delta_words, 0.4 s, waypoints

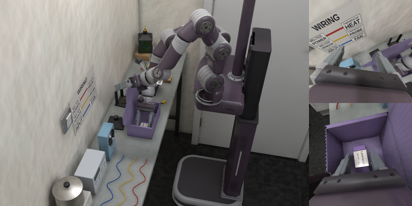R -60 1352 1439, -14 77 -62, -98 0 22, 56. L -140 1033 1363, -77 56 31, 58 40 71, 94. Base. Camera 1382, 0 64 77, 100 0 0

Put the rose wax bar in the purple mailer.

R right 6 up 83 away 7 tipaway 1 cw 1 tipright 1 L right 1 tipaway 0 B500500500
